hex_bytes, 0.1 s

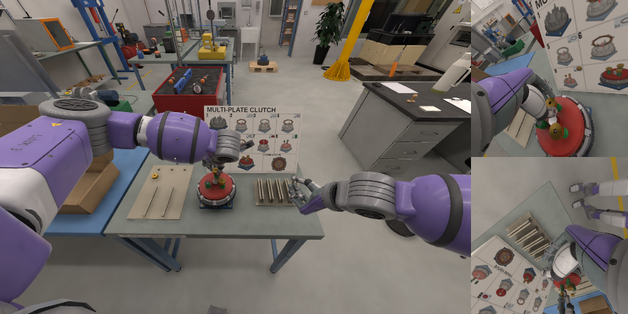R 185 417 292, -38 33 87, -3 93 -36, 14, tips 14 23 124, 24 50 125, 7 52 125, -10 43 56. L -75 454 389, 0 100 0, 62 0 -79, 19, tips 16 -30 124, 24 -63 125, 6 -64 125, -10 -40 64. Base. Head 14 45. Camera 1437, 0 70 71, 100 0 0

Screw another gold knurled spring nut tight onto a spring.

800800800800800800DBB8008008008008008008008008008008008007FF8047FB7FE7F7A9EF798008008008008008008008008008007FF7E9800800800800800
